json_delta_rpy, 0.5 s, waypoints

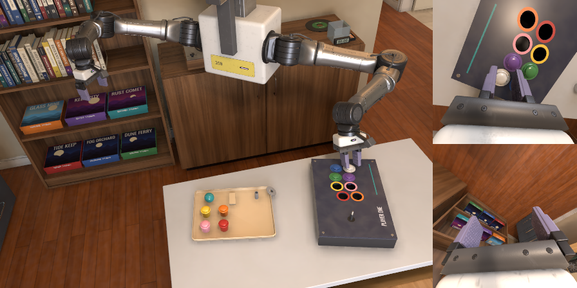R 533 -360 1090, 1 2 -100, 100 7 2, 94. L 349 587 914, 32 28 -91, 66 -75 1, 30. Base. Camera 1331 726 1860, -62 -43 -66, -49 86 -10

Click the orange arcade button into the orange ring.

{"right": {"position": {"x": 0.4, "y": -0.1, "z": 0.2}}, "left": {"position": {"x": 142.5, "y": -139.6, "z": 10.0}, "rotation": {"roll": 0.3, "pitch": 0.0, "yaw": -12.4}}}
